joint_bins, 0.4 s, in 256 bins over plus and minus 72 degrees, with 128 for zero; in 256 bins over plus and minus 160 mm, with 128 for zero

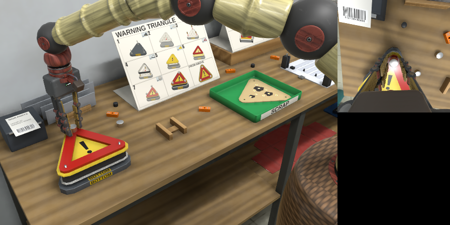R joints -31 58 12 45 0 65 18, 727 412 97, -1 0 -100, 22 -98 0, 33. Torso joints 231. Base. Camera -140 688 709, 67 -50 -55, -60 -80 -1

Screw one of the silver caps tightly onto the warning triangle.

128 127 129 129 128 127 42 63 128 128 128 128
